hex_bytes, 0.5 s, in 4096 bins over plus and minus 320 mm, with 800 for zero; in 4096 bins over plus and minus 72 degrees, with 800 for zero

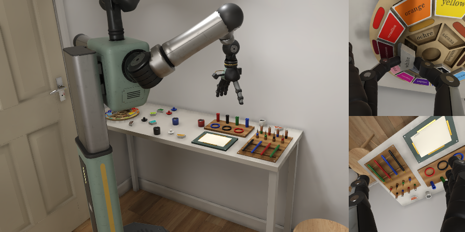R 235 524 1488, 0 100 0, -48 0 88, 126, tips 0 -75 145, 23 74 147, 0 74 147, -23 74 147. L -370 754 2076, -12 97 20, -56 10 -82, 19, tips 0 20 145, 23 -90 139, 0 -17 147, -23 -91 138. Base. Camera 797, -2 38 93, 100 6 0

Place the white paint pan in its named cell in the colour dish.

8007FF80080080080000080080080080080080080080080080080080080D81384081A7F97FAF87800800800800802801800800800800800800800800800
